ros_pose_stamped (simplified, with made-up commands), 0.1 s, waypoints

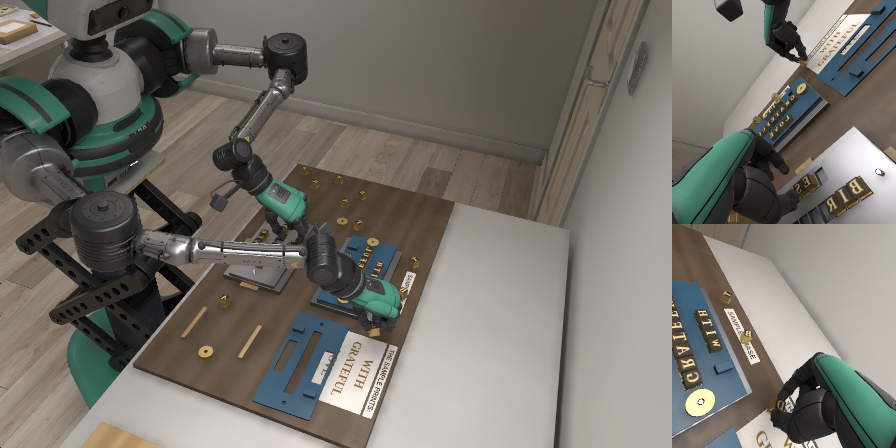R 715 -151 57, 0 0 -100, 85 52 0, 2, tips 15 35 124, 16 60 125, 6 44 67, -10 40 60, -21 40 54. L 478 -6 76, 1 20 -98, -100 1 -1, 11, tips 15 -29 124, 15 -65 126, 7 -43 73, -10 -39 64, -21 -39 59. Base. Camera 859 -797 832, -26 73 -63, 93 36 3
right_pose: {position: {x: 0.7148, y: -0.1507, z: 0.0570}, orientation: {x: -0.488, y: -0.873, z: 0.000, w: 0.003}}
right_gripper: {position: 0.0021}
right_thumb: {thumb_x: 0.0153, thumb_y: 0.0349, thumb_z: 0.1242}
right_index: {index_x: 0.0155, index_y: 0.0600, index_z: 0.1253}
right_middle: {middle_x: 0.0064, middle_y: 0.0439, middle_z: 0.0675}
right_ring: {ring_x: -0.0100, ring_y: 0.0402, ring_z: 0.0598}
right_little: {little_x: -0.0213, little_y: 0.0397, little_z: 0.0541}
left_pose: {position: {x: 0.4785, y: -0.0056, z: 0.0757}, orientation: {x: -0.701, y: 0.706, z: 0.069, w: 0.076}}
left_gripper: {position: 0.0105}
left_thumb: {thumb_x: 0.0151, thumb_y: -0.0287, thumb_z: 0.1238}
left_index: {index_x: 0.0151, index_y: -0.0652, index_z: 0.1256}
left_middle: {middle_x: 0.0066, middle_y: -0.0433, middle_z: 0.0732}
left_ring: {ring_x: -0.0098, ring_y: -0.0393, ring_z: 0.0643}
left_little: {little_x: -0.0215, little_y: -0.0391, little_z: 0.0589}
base: {forward: 0.0000, left: 0.0000, turn_left: 0.000}

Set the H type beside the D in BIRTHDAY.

right_pose: {position: {x: 0.6767, y: -0.1269, z: 0.0882}, orientation: {x: -0.487, y: -0.873, z: 0.004, w: -0.003}}
right_gripper: {position: 0.0000}
right_thumb: {thumb_x: 0.0168, thumb_y: 0.0450, thumb_z: 0.1207}
right_index: {index_x: 0.0167, index_y: 0.0496, index_z: 0.1220}
right_middle: {middle_x: 0.0064, middle_y: 0.0439, middle_z: 0.0642}
right_ring: {ring_x: -0.0100, ring_y: 0.0408, ring_z: 0.0580}
right_little: {little_x: -0.0214, little_y: 0.0408, little_z: 0.0519}
left_pose: {position: {x: 0.4992, y: 0.0666, z: 0.0791}, orientation: {x: -0.647, y: 0.759, z: 0.049, w: 0.061}}
left_gripper: {position: 0.0099}
left_thumb: {thumb_x: 0.0153, thumb_y: -0.0297, thumb_z: 0.1240}
left_index: {index_x: 0.0151, index_y: -0.0642, index_z: 0.1257}
left_middle: {middle_x: 0.0066, middle_y: -0.0434, middle_z: 0.0735}
left_ring: {ring_x: -0.0098, ring_y: -0.0394, ring_z: 0.0650}
left_little: {little_x: -0.0212, little_y: -0.0391, little_z: 0.0592}
base: {forward: 0.0002, left: 0.0000, turn_left: 0.000}
